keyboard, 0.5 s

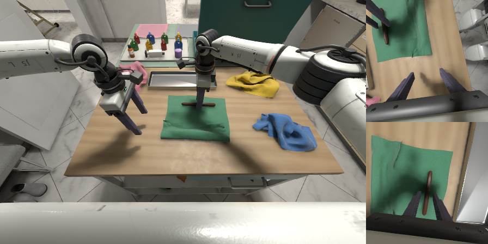R 75 462 437, 0 100 0, 5 0 100, 40. L -157 411 292, 18 98 0, -6 1 -100, 85. Base. Head 0 55. Camera 1310, 0 82 57, 100 0 0

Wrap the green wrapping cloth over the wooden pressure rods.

R> d7 f4 L> d30 f11 w19 j4 x25
